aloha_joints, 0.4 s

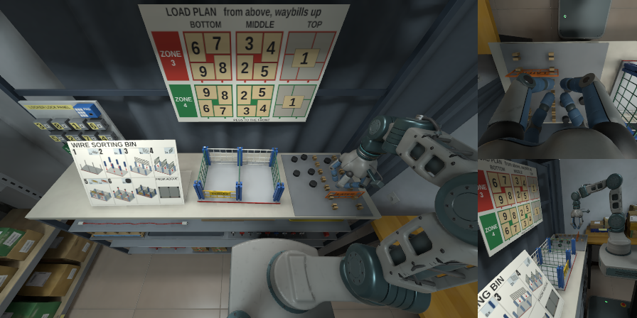R joints 90 -77 1 113 -1 67 -58, 369 -235 1014, 0 1 -100, 70 72 0, 22, tips 0 -21 157, 20 0 157, 0 21 157, -21 0 157. Torso joints 584. Base. Camera 16 164 1552, 65 2 -76, 2 -100 0
[1.563, -1.340, 0.017, 1.965, -0.009, 1.165, -1.014, 0.14, 0.000, -0.021, 0.157, 0.020, 0.000, 0.157, 0.000, 0.021, 0.157, -0.021, 0.000, 0.157, 0.584, 0.000, 0.000, 0.000]

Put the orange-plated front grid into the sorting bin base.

[1.593, -1.184, 0.126, 1.866, 0.010, 1.149, -1.226, 0.14, 0.000, -0.021, 0.157, 0.021, 0.000, 0.157, 0.000, 0.021, 0.157, -0.020, 0.000, 0.157, 0.584, 0.000, 0.000, 0.000]
